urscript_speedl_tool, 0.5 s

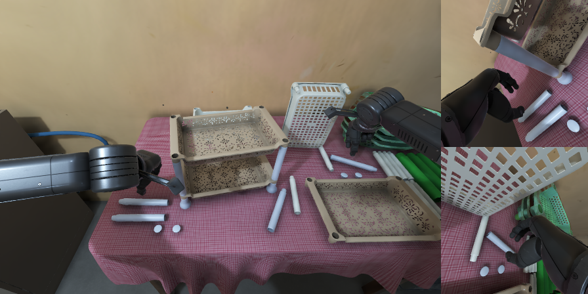R 447 440 488, 16 97 -16, 40 8 91, 31, tips 15 24 124, 24 70 125, 6 69 126, -10 40 66, -22 39 59. L -200 422 330, -30 95 8, -17 3 -99, 40, tips 15 -20 124, 24 -75 126, 6 -74 125, -10 -41 66, -22 -40 59. Base. Head 0 31. Camera 514, 0 66 75, 100 0 0

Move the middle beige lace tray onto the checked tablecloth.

speedl(in_tool([0.029, -0.094, -0.059, 0.24, 0.96, -0.57]), a=5) # right
rq_move(174) # right
set_thumb([0.000, 0.000, 0.000]) # right
set_index([0.000, 0.000, 0.000]) # right
set_middle([0.000, 0.000, 0.000]) # right
set_ring([0.000, 0.000, 0.000]) # right
set_little([0.000, 0.000, 0.000]) # right
speedl(in_tool([-0.051, -0.057, -0.160, 0.49, 0.47, 0.81]), a=5) # left
rq_move(147) # left
set_thumb([0.000, 0.000, 0.000]) # left
set_index([0.000, 0.000, 0.000]) # left
set_middle([0.000, 0.000, 0.000]) # left
set_ring([0.000, 0.000, 0.000]) # left
set_little([0.002, 0.002, 0.001]) # left
set_base([0.000, 0.000, 0.000])
set_head([0.00, 0.00])
